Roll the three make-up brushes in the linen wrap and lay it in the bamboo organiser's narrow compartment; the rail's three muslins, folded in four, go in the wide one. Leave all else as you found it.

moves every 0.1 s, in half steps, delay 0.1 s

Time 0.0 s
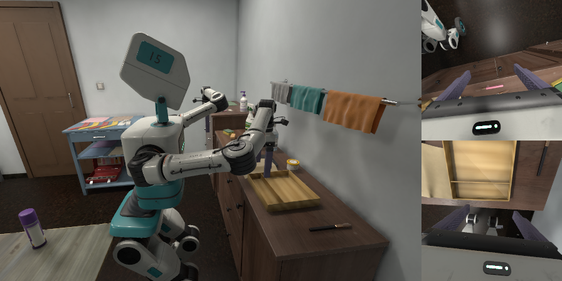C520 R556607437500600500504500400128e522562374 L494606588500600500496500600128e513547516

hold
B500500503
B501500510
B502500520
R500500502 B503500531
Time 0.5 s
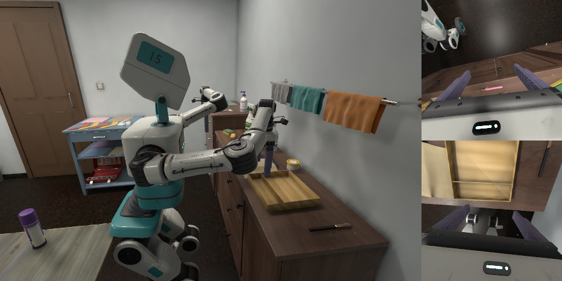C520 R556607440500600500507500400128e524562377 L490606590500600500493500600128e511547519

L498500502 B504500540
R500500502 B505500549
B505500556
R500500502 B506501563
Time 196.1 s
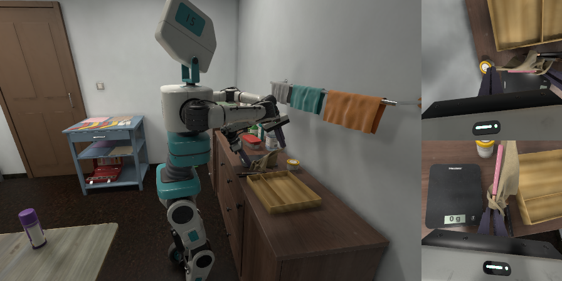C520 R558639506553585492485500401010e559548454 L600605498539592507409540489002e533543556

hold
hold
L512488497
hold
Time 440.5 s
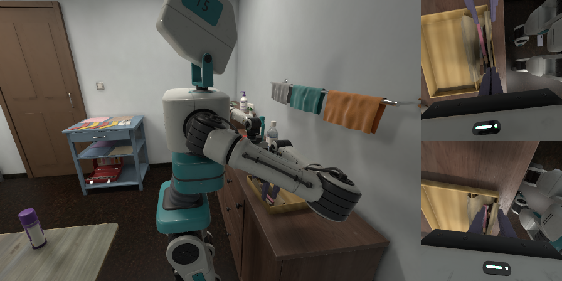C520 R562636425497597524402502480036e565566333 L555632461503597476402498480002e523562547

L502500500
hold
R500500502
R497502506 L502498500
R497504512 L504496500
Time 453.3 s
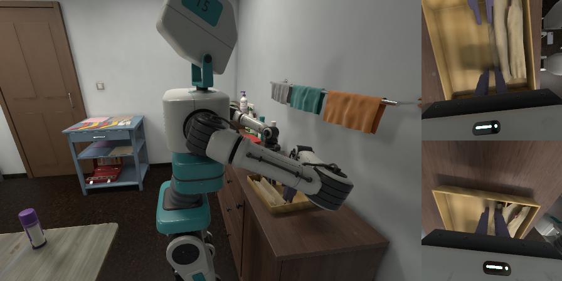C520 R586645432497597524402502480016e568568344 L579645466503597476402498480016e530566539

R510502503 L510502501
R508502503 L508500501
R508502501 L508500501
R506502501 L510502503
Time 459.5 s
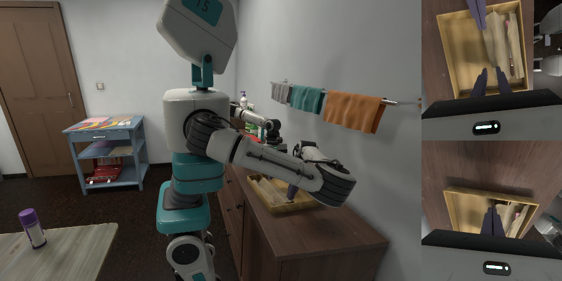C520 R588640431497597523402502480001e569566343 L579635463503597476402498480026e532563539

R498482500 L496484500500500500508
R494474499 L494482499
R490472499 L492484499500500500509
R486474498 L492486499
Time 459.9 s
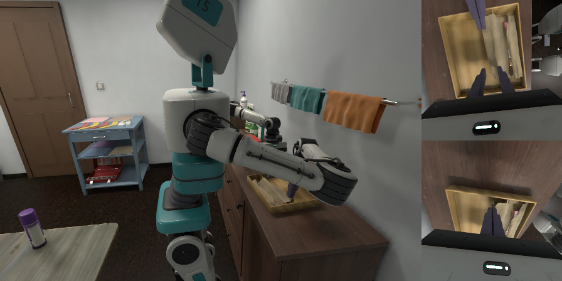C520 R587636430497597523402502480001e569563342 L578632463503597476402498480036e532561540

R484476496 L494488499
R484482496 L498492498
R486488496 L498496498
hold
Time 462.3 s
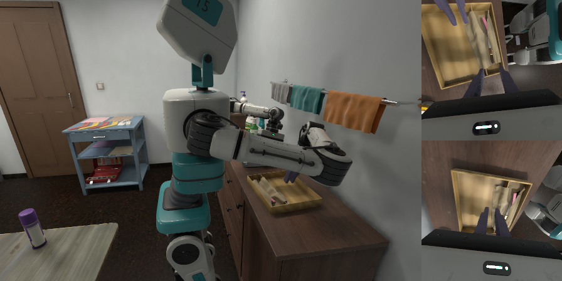C520 R586624438483596522403488477018e573560352 L567621474473592473406469488045e530557543

R468500480500500502500 L490504499501502510500
R468502480500500504500 L490504497499502510505
R468506480 L490506497499502510500
R468512482 L490508499499504510500
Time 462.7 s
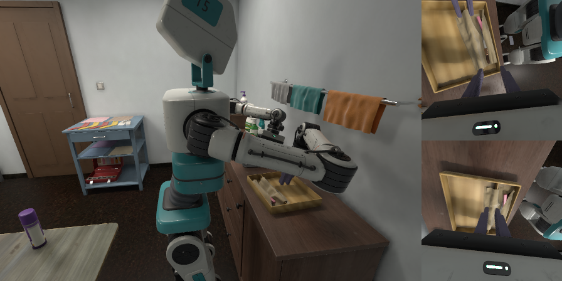C520 R579624434482596522404487477018e571561346 L564622473466590473408462490050e531559541

R472520485500498502500 L488510497499504510500
R479526490 L489510495499502510500
R489532495500500502500 L489512495499502510500
R494534499 L491512495499502510503
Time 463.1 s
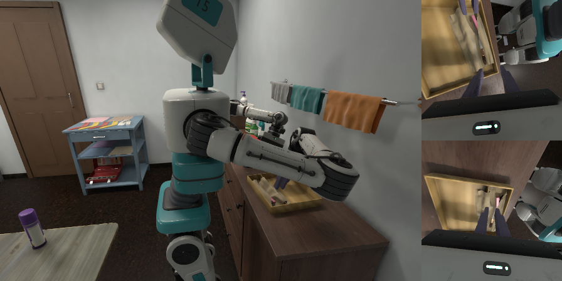C520 R574629431481596521404486476018e570564343 L562624473458587473411455492050e533561539

R498528500 L492508495499502508500
R500520500 L494506497500502504500
R500508500 L496504498500500502500
hold
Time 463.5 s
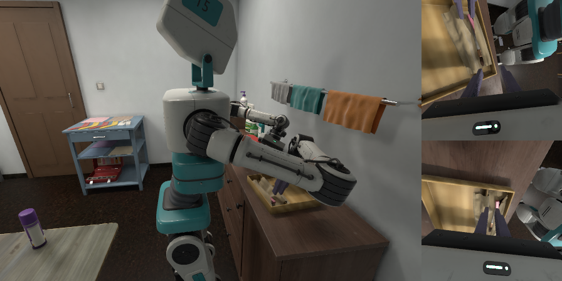C520 R573635431480596521404485476018e569566344 L560626472453584473414450494053e534562537

hold
hold
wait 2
R498500498 L501500492
R496500496 L500500482
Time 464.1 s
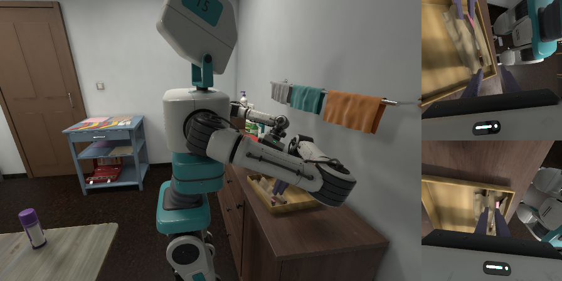C520 R573634431480596521404485476018e569566343 L560626472453584473414450493053e534562537

R497500494500500502500 L499502474
R495500493500500502503 L499504470
R495500493 L499506470
R495500493 L497508470
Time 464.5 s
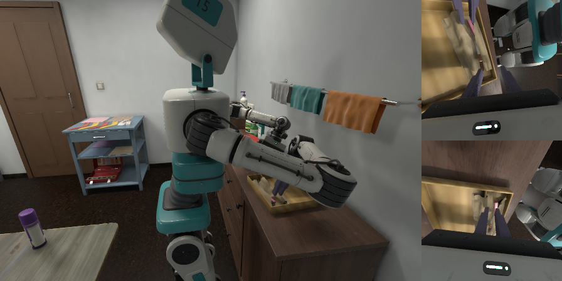C520 R572634430479595521404485476018e569566342 L560626465453584473414450494053e537563534

R495500493498498502500 L497512470e512500485
R495500493 L497514472
R495498493500500502500 L497516475
R495500493 L496520477
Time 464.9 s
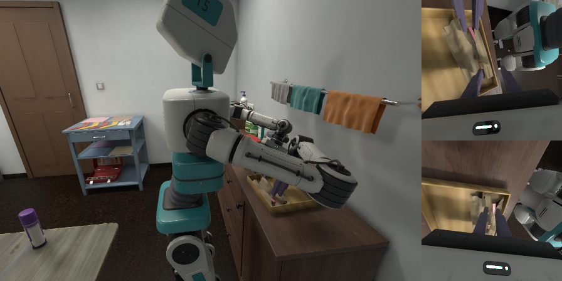C520 R571634428478595520404484476021e568565341 L559629459453584473414450494053e539564530

R495500493 L498524482
R495500493500500502500 L497528488
R495498493 L497532494
R495498493 L496530498
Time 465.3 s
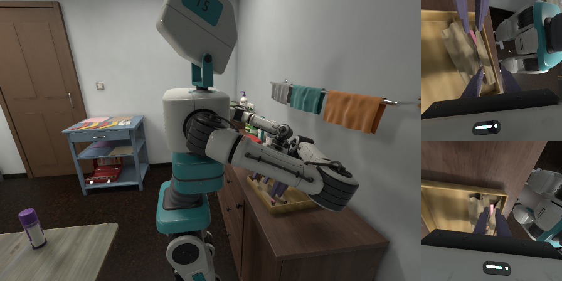C520 R570634427477595521405482476021e568565339 L559635455453584473414450493053e540567528

R496500496 L498522500
R496500498 L500516500
L500508500
hold
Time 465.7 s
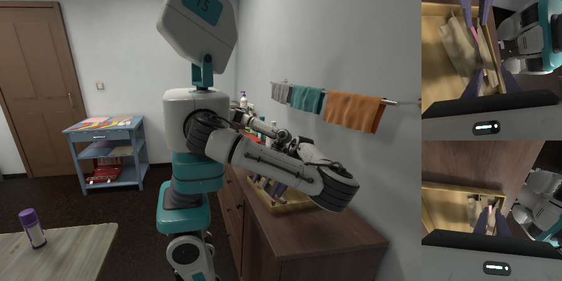C520 R569634426477595521405482476021e568565339 L558639455453584473414450493053e539569528

hold
R500500498 L500502500502500500500
R500500496 L498502500504500498500
R503500494 L494502499506500499500
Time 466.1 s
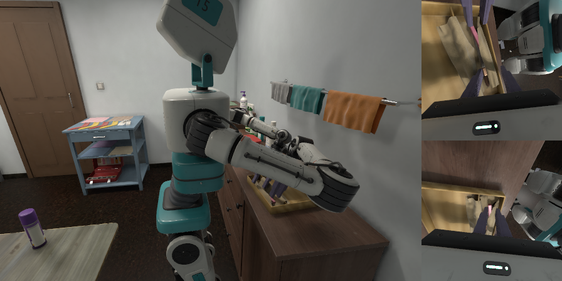C520 R569634425477595520405482476021e567565338 L558640455453584474414450493053e540569527

R503500494 L494502499506500499500
R500500496 L492502497504500498500
R500500498 L488500497504500498500
R500500498 L488498499502500496500
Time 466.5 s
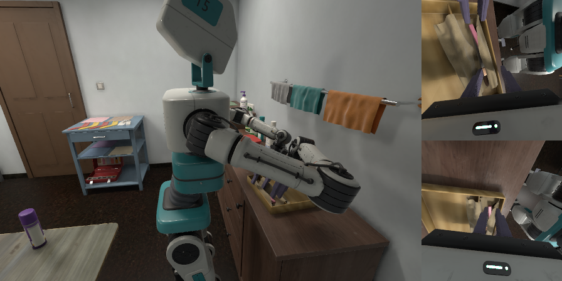C520 R569634424477595521405482476021e567565338 L557640455454586477413451491053e540568527

L490494499501498494500
L490490499501498494500
L494488499501498494500
L494486497501498494500
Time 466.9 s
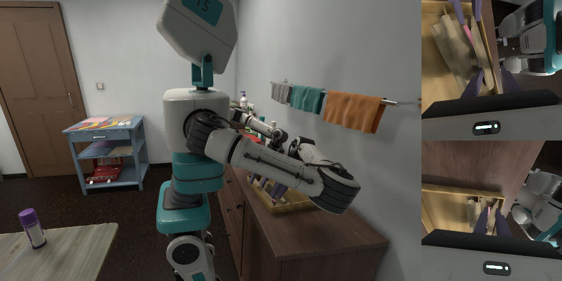C520 R569634424477595521405482476021e567565337 L554638455458588478411455489053e538567530

L492486497501500494500
L494488499501500494500
L496492500501498494500
L496496500500498496500
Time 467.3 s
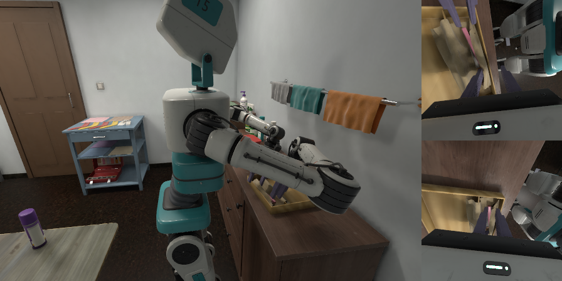C520 R569634424477595521405482476021e567565337 L553636454463590478409460488053e537565532

L496498500500500498500
L498498500500500498500
hold
hold
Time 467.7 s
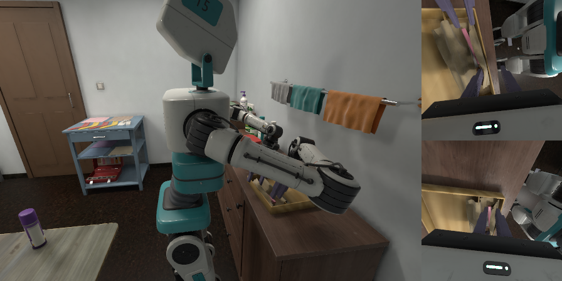C520 R569634424477595521405482476021e567565337 L552635454465591478408462488053e537565533

hold
L506504501498502504487
L514508502495502508473
L516510504495502509500
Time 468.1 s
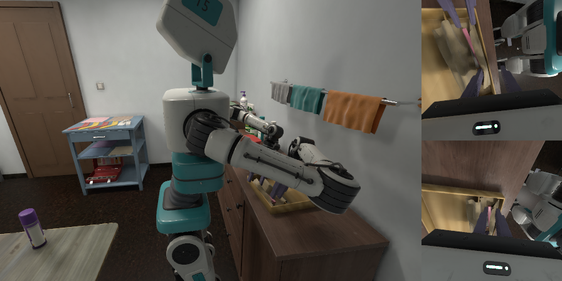C520 R569634424477595520405482476021e567565337 L554636454462590477409459489053e537566532

L516510504497502508460
L518510504499502508500
L518510504501502508474
L516508502
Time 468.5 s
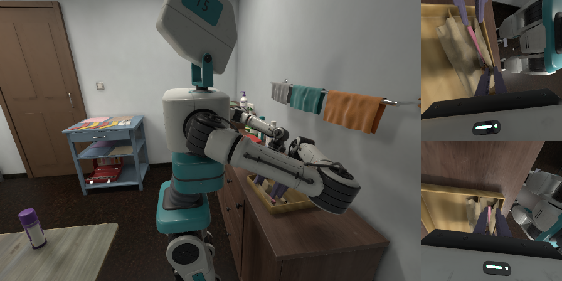C520 R569634424477595520405482476021e567565337 L558638455456587476412453491002e540567528

L512508503
hold
L502502500
hold
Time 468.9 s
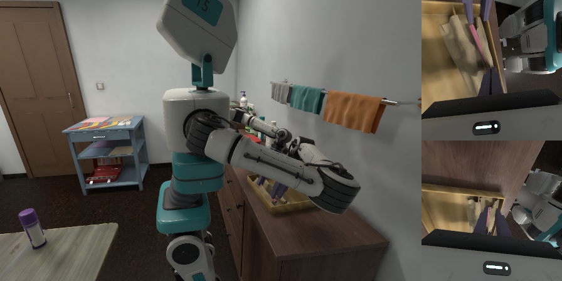C520 R569634424477595520405482476021e567565337 L559639456456587477412453491002e540568527

hold
hold
hold
hold
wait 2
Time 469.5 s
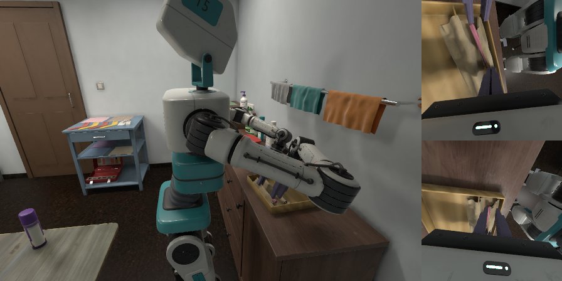C520 R569634424477595521405482476021e567565337 L559639456456587477412453491002e540568527

hold
hold
hold
hold
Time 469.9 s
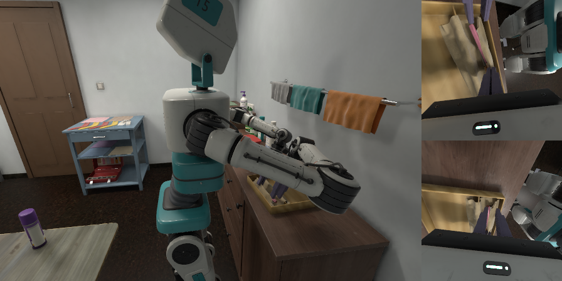C520 R569634424477595521405482476021e567565337 L559639456456587477412453491002e540568527

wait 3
R499502494498498500500
R495504487496498500496
R496508485494500499500
R496510485492502499495
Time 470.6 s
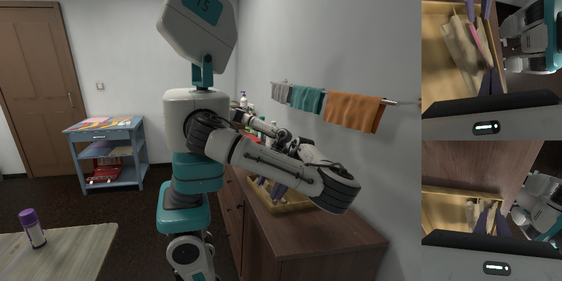C520 R568635422477596518405482476019e567565337 L559639456456587477412453491002e540568527

R495514487492500499500
R497516492494500499500
R499518494494500499500
R498520496
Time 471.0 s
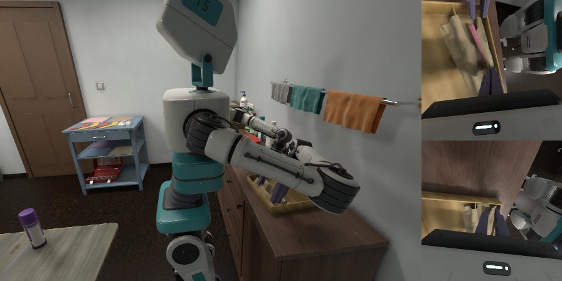C520 R568638420478597513404481477016e567566338 L559639456456587477412453491002e540568527

R498522498
R500522500
R500516500
R500510500
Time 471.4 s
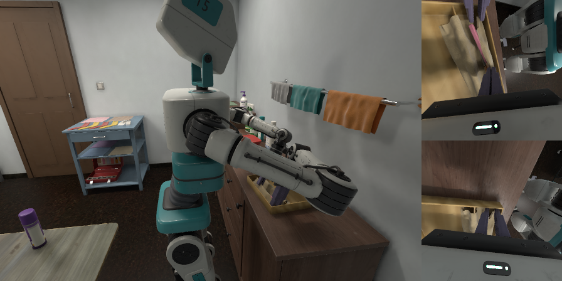C520 R567643420478597512405481477016e567568338 L559639456456587477412453491002e540568527

hold
hold
R500500500500500500484
hold
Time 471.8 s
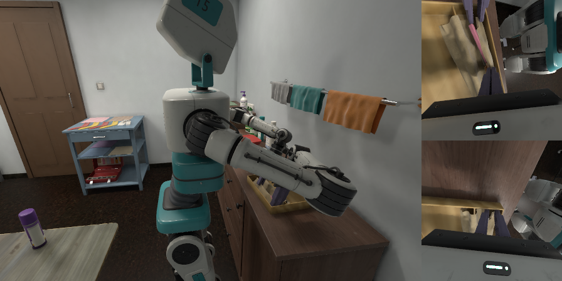C520 R568643419478597512404481477016e567568338 L559639456456587477412453491002e540568527

hold
hold
hold
hold
hold
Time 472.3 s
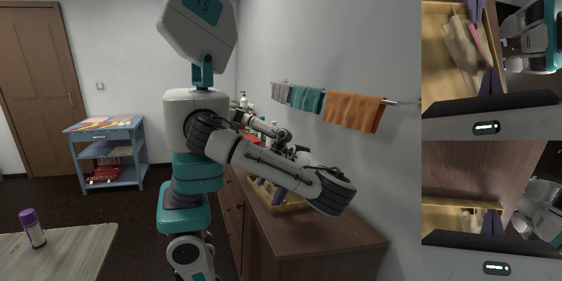C520 R568643419478597512404481477001e567568338 L559639456456587477412453491002e540568527

hold
hold
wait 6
R500496500 L500498500500498498500
R498492500 L498494500501498494500
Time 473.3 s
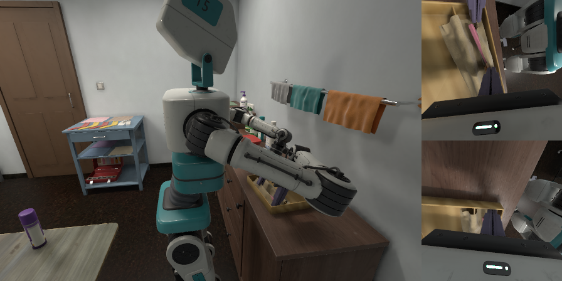C520 R568643419478597512404481477001e567568338 L559639456456587476412453491002e540568528

R496488502 L498492500501498488500
R496486502502500498500 L498490500502498486500
R496484500 L498490502501498488500
R496486498502500498500 L498490502501496488500
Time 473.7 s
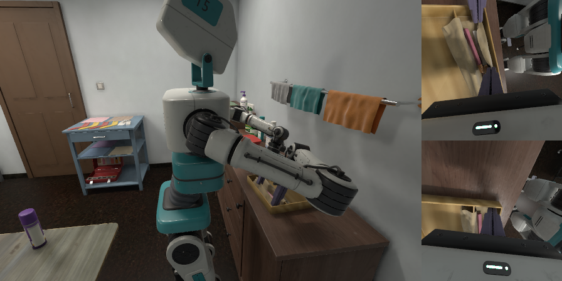C520 R567640420479597513404482477001e567567337 L559637456464590477408461489002e538566531

R498486500 L498488500499496488500
R498484500502500500500 L496488500499498488500
R496484500504500500500 L498488502501498488500
R496486500 L498488502501496488500
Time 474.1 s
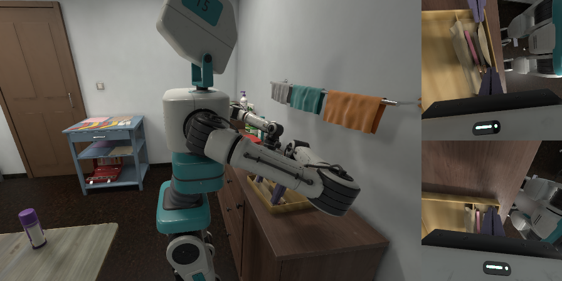C520 R566637419479597515404483477001e566565335 L558635456474593476405470487002e535564535

R498486500502502498500 L498488502500496486500
R498486500502502498500 L500488500499498488500
R498488500502500500500 L500490500501498492500
R498492500502500500500 L500494500501498494500
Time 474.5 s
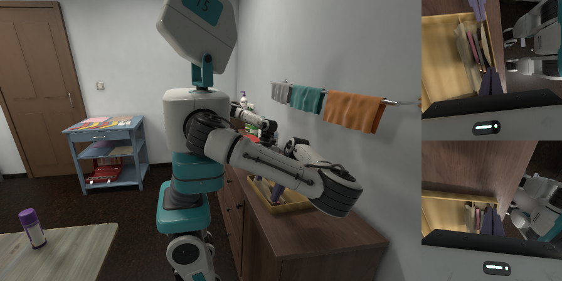C520 R566634419480597517404485477001e566564334 L558632456483596476403479485002e533562538

hold
R500500500
hold
hold
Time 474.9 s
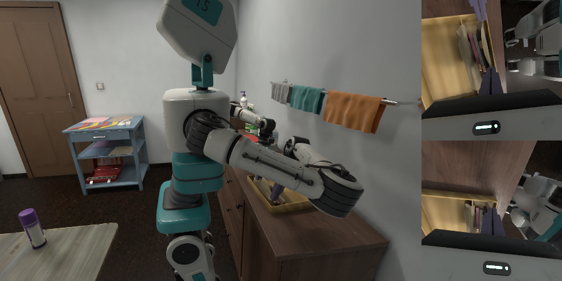C520 R565633419481596518404485477001e566564333 L558632456485596476403481484002e533562539

hold
hold
hold
hold
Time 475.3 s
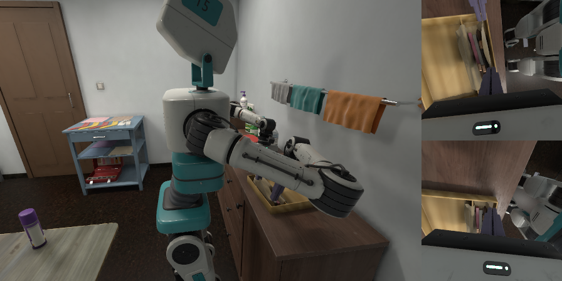C520 R565633419480596518404485477001e566564333 L558632456485596476403481484002e533562539

hold
R508502503500500498500 L506502503500500498500
R518502504498500496500 L514502504
R524506505499500494500 L520504504500500498500
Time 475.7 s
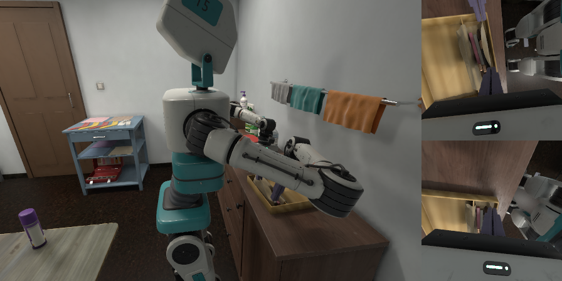C520 R567633420482597517404486477001e566564334 L559632456486596476403482484002e533562538

R526508505499502492500e507492511 L522506504500500496500
R522508504499502490500 L520508504501498494500
R518506504499502488500 L518510504501498494500
R512510503501502488500 L516510504501498492500
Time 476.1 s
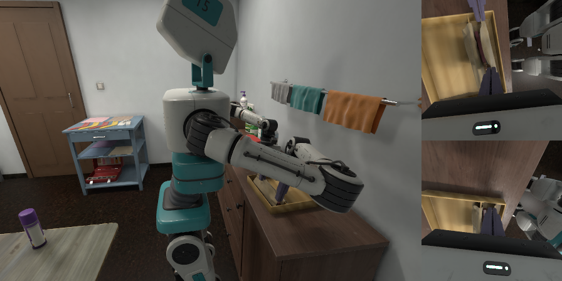C520 R572635421489598517403493478001e567563336 L564634457489597476403485483002e533562538

R512510503501502490500 L514510504501498490500
R512510503499502490500 L512510501501498490500
R510510503499502490500 L510512503501498492500
R508512503501502490500 L508514503501498492500
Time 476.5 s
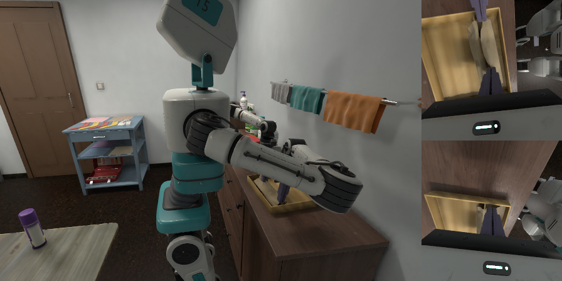C520 R575638421497599517402501480001e567564336 L566636458496597477402492482002e532563539

R506514501501502488500 L508512501501498492500
R504516500501502488500 L506512501501498490500
R506516501501502490500 L504514500501498490500
R504516500501502490500 L504516500501498492500
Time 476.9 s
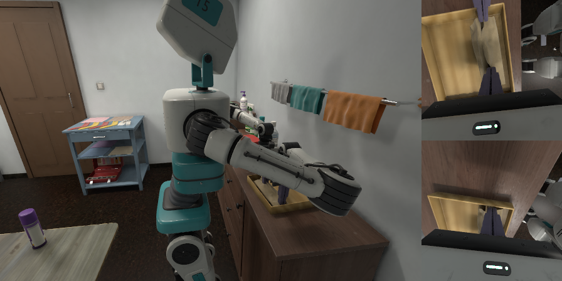C520 R576641422505598518402509481001e566566336 L568639458503597478402499480002e531564539

R502516500501502490500 L504516500501498492500
R502514500501502492500 L502512500501498492500e498498502
R502510500501500494500 L502508500
hold
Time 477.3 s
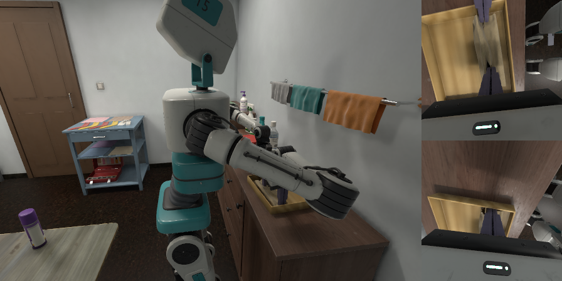C520 R576644422512598518403515482001e565567335 L568641458508597478402503479002e531565540

L502504502
hold
hold
hold
